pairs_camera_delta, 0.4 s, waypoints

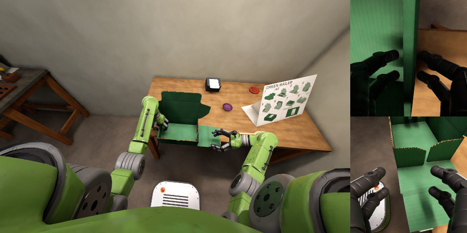R 243 146 726, -83 11 55, 26 -80 54, 67, tips 18 -42 147, 18 41 147, -18 41 147, -18 -41 147. L -95 76 827, 15 57 81, -98 0 18, 29, tips 19 23 146, 18 -22 146, -18 -22 146, -18 22 146. Base. Camera 763, 0 -56 -83

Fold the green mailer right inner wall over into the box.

R: position x=+29 y=+28 z=+4 rotation rx=-0.9 ry=+2.6 rz=-0.2 grip=+12 thumb thumb_x=+0 thumb_y=-5 thumb_z=+0 index index_x=+0 index_y=+6 index_z=+0 middle middle_x=+0 middle_y=+6 middle_z=+0 ring ring_x=+0 ring_y=-6 ring_z=+0 | L: position x=+9 y=+18 z=-4 rotation rx=+1.3 ry=-12.6 rz=+8.6 grip=+24 thumb thumb_x=+0 thumb_y=+13 thumb_z=+0 index index_x=+0 index_y=-14 index_z=+1 middle middle_x=+0 middle_y=-14 middle_z=+1 ring ring_x=+0 ring_y=+14 ring_z=+0 | base forward=+0 left=+0 turn_left=+0.0
